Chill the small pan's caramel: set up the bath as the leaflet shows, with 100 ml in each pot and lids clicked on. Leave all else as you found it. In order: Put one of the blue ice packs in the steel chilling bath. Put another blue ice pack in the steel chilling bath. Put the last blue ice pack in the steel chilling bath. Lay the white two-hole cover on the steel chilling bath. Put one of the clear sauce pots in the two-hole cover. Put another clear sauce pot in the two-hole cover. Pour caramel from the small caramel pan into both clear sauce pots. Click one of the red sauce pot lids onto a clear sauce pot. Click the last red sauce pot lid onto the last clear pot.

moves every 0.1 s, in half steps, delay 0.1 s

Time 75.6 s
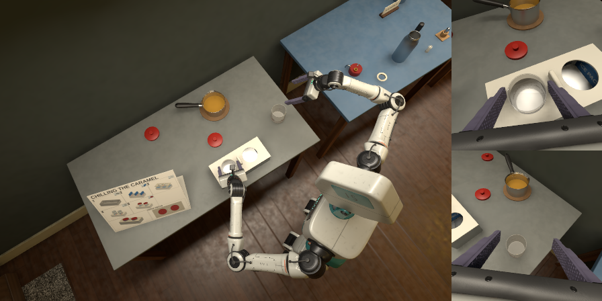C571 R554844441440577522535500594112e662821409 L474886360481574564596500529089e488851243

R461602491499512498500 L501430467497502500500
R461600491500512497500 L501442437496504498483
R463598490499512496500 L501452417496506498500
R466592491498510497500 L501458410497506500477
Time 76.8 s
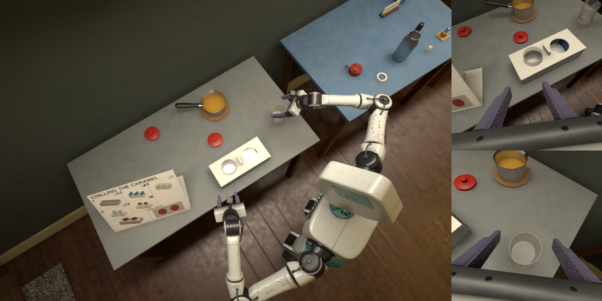C571 R542876438446579528547500589112e653830412 L475853311487579560598500520066e491832205

L500460408494504499500
L501458410494506499500
L501458410494506499500
L501462414496504498500
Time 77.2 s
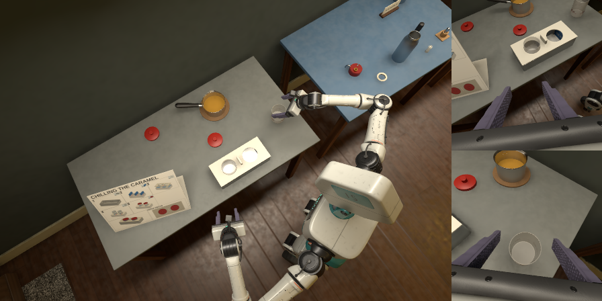C571 R542876438446579528547500589112e653830412 L476844291490581558599501517066e500825190

L501476447
L500492483497502500500
hold
hold
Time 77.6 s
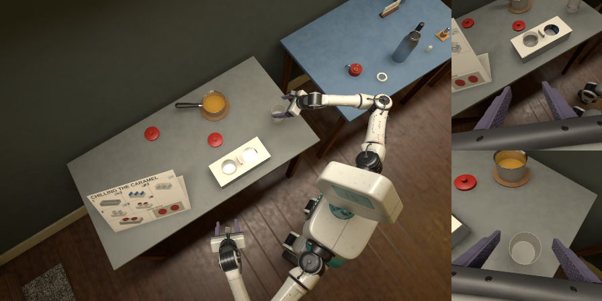C571 R542876438446579529547500588112e653830412 L476840282491582556599500515066e507821183

hold
hold
R501522502
R501544502
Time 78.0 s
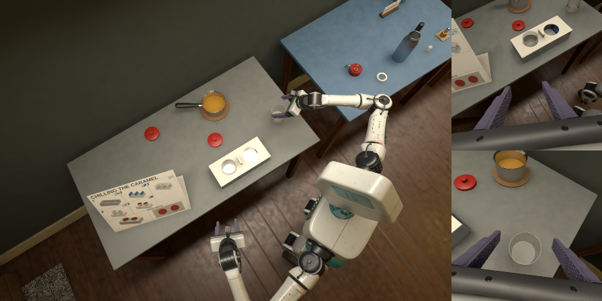C571 R542876438446579529547500589112e653830412 L476840282491582556599500515066e506821183

R501552502
R500550500501502502465
R500534500
R499516498
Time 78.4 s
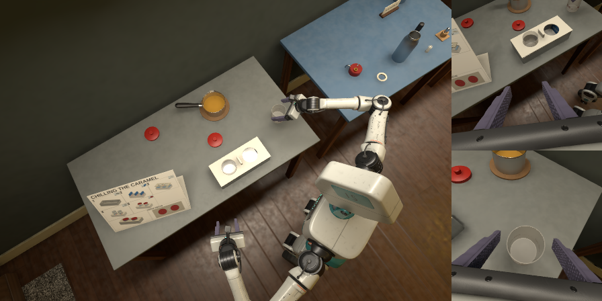C571 R542887438446579529547500588112e654832412 L476840282491582556599500515066e506821184

R500506500
hold
hold
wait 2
R494460492
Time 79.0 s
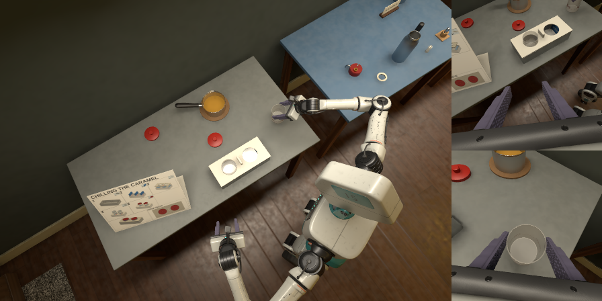C571 R542888438445578530547500588079e654833412 L476840282491582556599500515066e506821184

R487422482499500498500
R473416463
R460434442498498497500e449504515
R450444432498500497500e426504517 L500500500
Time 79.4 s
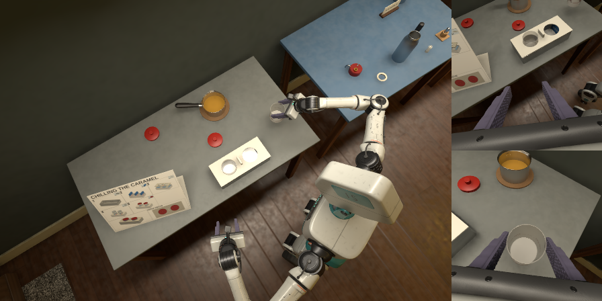C571 R538874432446579529547500588079e650832413 L476840282491582556599500515066e506821184

R447448428499500496500e412506515
R446454423499500496500e406510510
R443458420498500497500
R441466417498500497500
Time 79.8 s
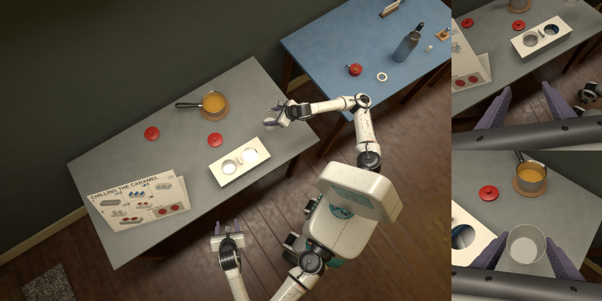C571 R526863416449581528547499588079e632833416 L476840282491582556599500515066e506821184

R438474416498500497500
R437482415498500497500
R439490413498498497500
R439498413498498497500
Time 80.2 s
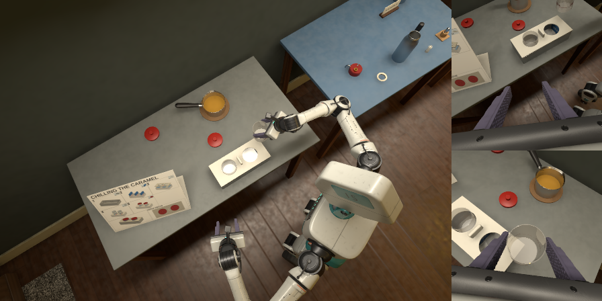C571 R513858397451583527547499588079e608833414 L476840282491582556599500515066e506821183

R440508415498500497500
R447518425498500497500
R459524441
R478518467
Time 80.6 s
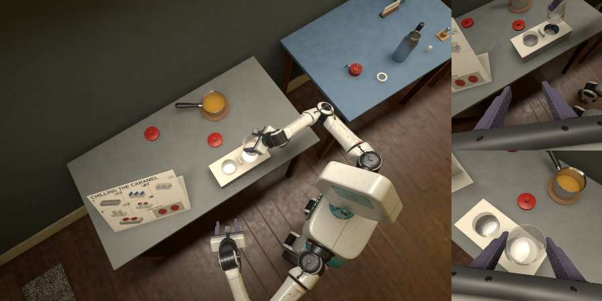C571 R501861380454585525547499588079e589833406 L476840282491582556599500515066e506821183

hold
R500500500
hold
hold
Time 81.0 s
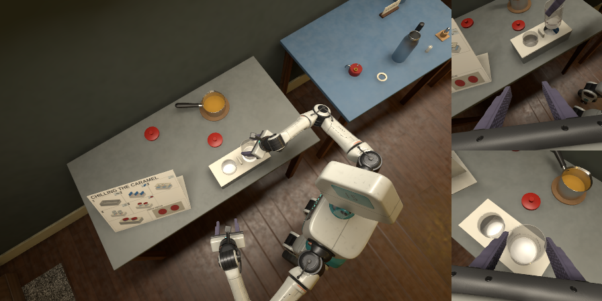C571 R499862377453585525547500588079e585834404 L476840282491582556599500515066e506821183

R500500500499500498500
R500514500
R502540499499500498500
R502550499499500498500
R501534502
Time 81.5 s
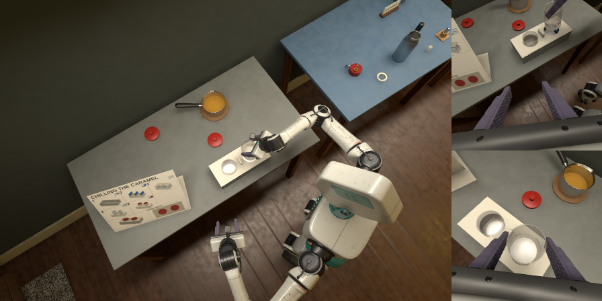C571 R499866377454586524547500588079e586836404 L476840282491582556599500515066e506821183

R497516502
R494506505
R497506502502500503500
R505508496507500512500
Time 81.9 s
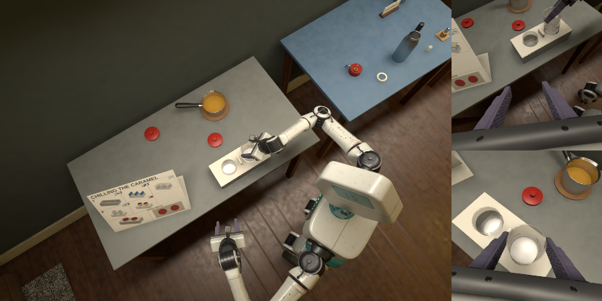C571 R499871378455586524547500588079e587838404 L476840282491582556599500515066e506821183

R512516493507500517500
R512526493507500512500
R506540495505500506500
R503550498
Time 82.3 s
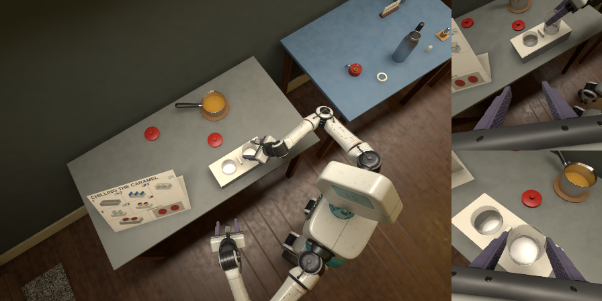C571 R500875377447580528547500588079e591842405 L476840282491582556599500515066e506821183

R502550499
R500540500
R500526500
R501516502
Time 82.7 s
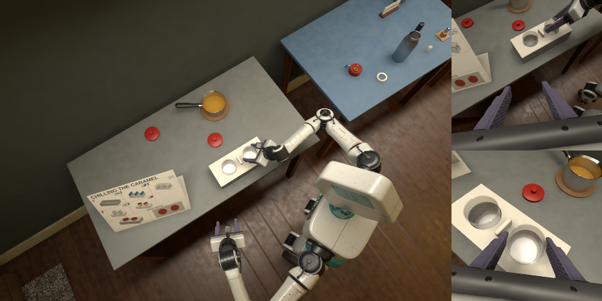C571 R501885376446579529547500588079e593847404 L476840282491582556599500515066e506821183

R501508502
hold
hold
R500502500500500500510
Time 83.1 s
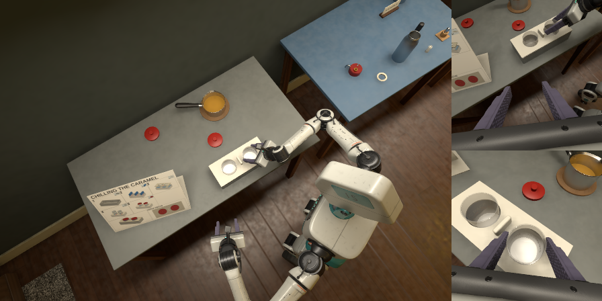C571 R501887377446579529547500588079e594848404 L476840282491582556599500515066e506821183

hold
hold
hold
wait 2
R500484500
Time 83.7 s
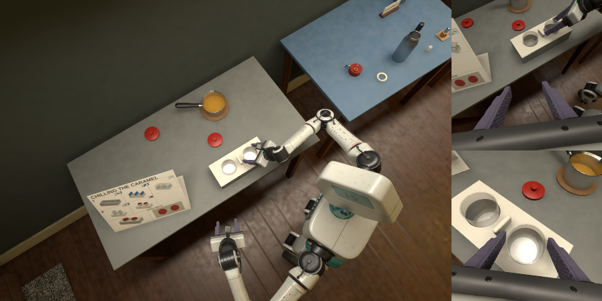C571 R501887377446579529547500588089e594848404 L476840282491582556599500515066e506821183

R500460500
R502442499500498500477
R508436501501496502500
R510452503502496503500e508474514
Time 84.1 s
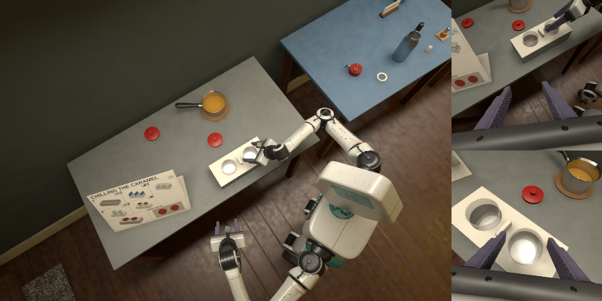C571 R501880376446579529547500589089e593845405 L476840282491582556599500515066e506821183

R504478502
hold
hold
hold
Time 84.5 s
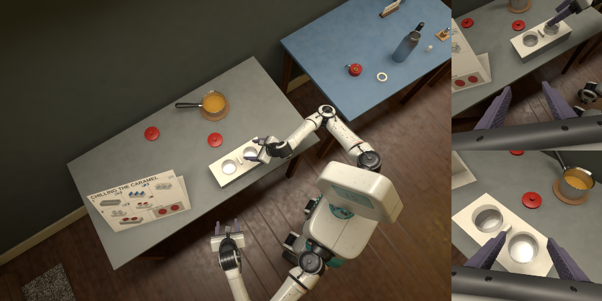C571 R502874377444578528545500589089e593841406 L476840282491582556599500515066e506821183

hold
R500500500
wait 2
B504500502
B513500508
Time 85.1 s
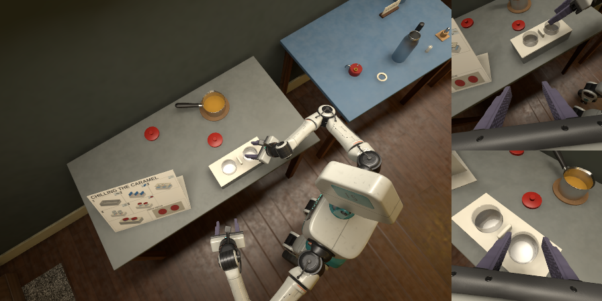C571 R502874377444578529545500589066e593841406 L476840282491582556599500515066e506821183

B527500517
B540501525
L496504501 B550502531
R497502499 B557502536
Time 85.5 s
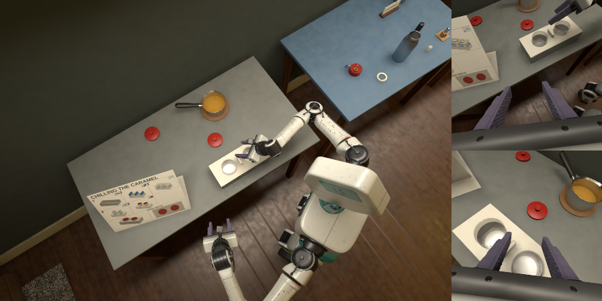C571 R486874378442578525540500592066e579841412 L465839282488582556598501520066e502821185

B560502538
B560502538
L500500500 B556502536
B549501531
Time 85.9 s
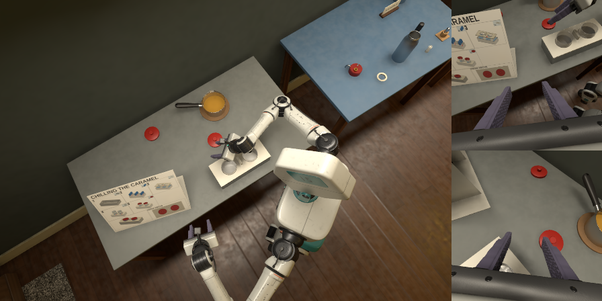C571 R453874377440578518529500596066e543841421 L444840279482582554595500531066e492821187

B539501525
B527501517
R503498501 L503498501 B513500508
hold
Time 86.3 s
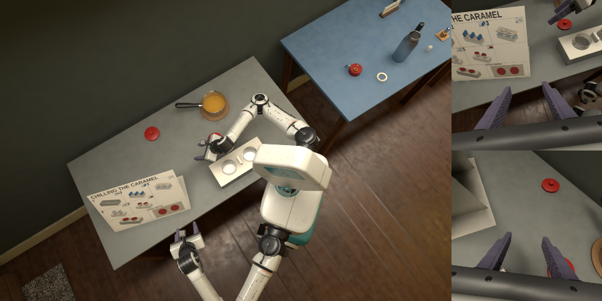C571 R434874375439578514522500597066e517841425 L431840277479582552593500538066e485821188

hold
R502498499
hold
hold
